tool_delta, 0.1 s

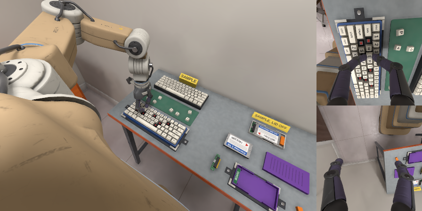R 515 349 -186, 0 100 0, -67 0 74, 126, tips 0 -74 146, 0 74 147. L -65 518 419, 0 100 0, 59 0 81, 11, tips 0 15 146, 0 -13 147. Base. Head 48 50. Camera 569, 0 77 64, 100 0 0

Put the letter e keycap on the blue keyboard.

R500500500500500500500 L500500500500500500497t500499500i500501500 B500500500 E499500
